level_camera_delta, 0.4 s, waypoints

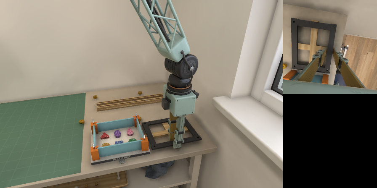R 128 565 612, 0 100 0, 24 0 -97, 36. Base. Camera 1404, -1 48 87, 100 3 0

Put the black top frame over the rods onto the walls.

R500500500500500500464 B500500500
